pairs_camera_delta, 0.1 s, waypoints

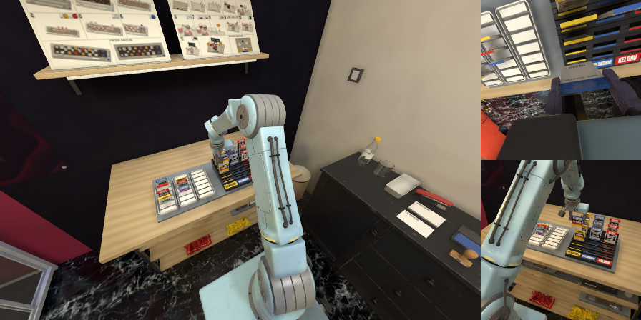R -116 -12 826, -7 65 76, 89 -31 34, 57. Base. Camera 739, 0 -76 -65

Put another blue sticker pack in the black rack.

position x=+48 y=-35 z=+33 rotation rx=-0.3 ry=+0.2 rz=-0.2 grip=-3 | base forward=+0 left=+0 turn_left=+0.0
